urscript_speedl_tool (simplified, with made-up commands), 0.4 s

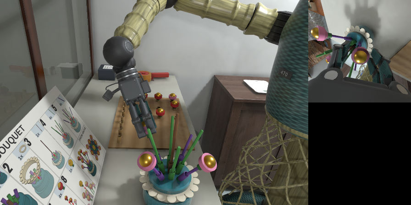R 0 348 525, 39 85 -36, 5 37 93, 60. Base. Camera 1324, 3 45 89, 100 -6 0

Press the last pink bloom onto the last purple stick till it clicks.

speedl(in_tool([-0.002, 0.003, -0.087, 0.00, 0.00, 0.00]), a=5)
rq_move(118)
set_base([0.000, 0.000, -0.002])
